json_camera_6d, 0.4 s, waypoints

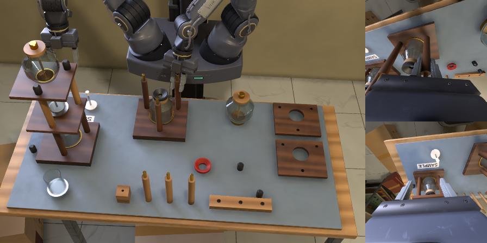R -406 -202 1457, -1 79 61, 100 5 -5, 72. L -19 -123 1487, -13 81 57, 92 32 -24, 21. Base. Camera 1280, 0 -60 -80
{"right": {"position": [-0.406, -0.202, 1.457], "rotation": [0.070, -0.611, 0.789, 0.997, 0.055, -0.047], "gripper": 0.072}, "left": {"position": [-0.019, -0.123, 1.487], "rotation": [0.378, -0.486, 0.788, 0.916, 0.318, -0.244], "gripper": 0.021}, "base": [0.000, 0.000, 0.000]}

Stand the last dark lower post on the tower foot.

{"right": {"position": [-0.406, -0.202, 1.457], "rotation": [0.070, -0.611, 0.788, 0.997, 0.055, -0.047], "gripper": 0.072}, "left": {"position": [-0.019, -0.117, 1.495], "rotation": [0.378, -0.486, 0.788, 0.916, 0.318, -0.244], "gripper": 0.000}, "base": [0.000, 0.000, 0.000]}
